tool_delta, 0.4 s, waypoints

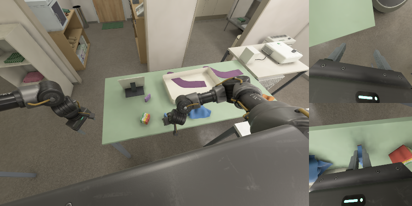R 95 730 342, -13 93 34, -94 0 -35, 12. L -388 625 263, 0 100 0, -31 0 -95, 84. Base. Head -14 56. Camera 1545, 0 83 56, 100 0 0

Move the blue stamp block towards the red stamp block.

R500500501500500500530 L500500500500499500500 B500500500 E501500
